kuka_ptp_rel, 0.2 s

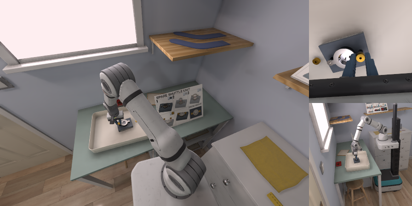R joints -33 50 100 0 30 -145, 524 297 72, 0 0 -100, 4 100 0, 19. Torso joints 598. Base. Head -14 48. Camera 0 131 828, 65 -16 -74, -24 -97 0

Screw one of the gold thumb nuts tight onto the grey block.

PTP_REL {A1 0.00, A2 -0.04, A3 0.00, A4 -0.02, A5 0.03, A6 5.73}
GRIP(12.5)
